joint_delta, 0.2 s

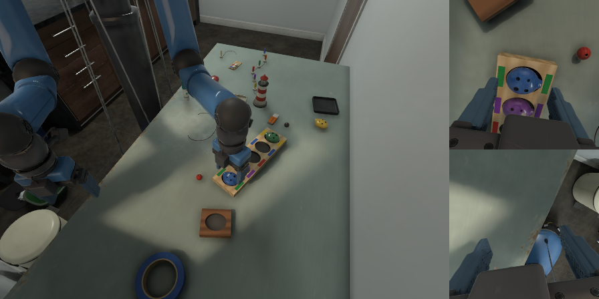R joints -17 29 80 0 -109 17, 576 -65 105, 0 0 -100, 0 -100 0, 94. L joints 15 22 83 0 -106 -67, 550 345 64, 0 0 -100, -79 -62 0, 69. Torso joints 696. Base. Camera 887 267 598, -61 11 -78, 17 99 0

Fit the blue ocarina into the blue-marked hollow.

L500496488500517500500 B500500500
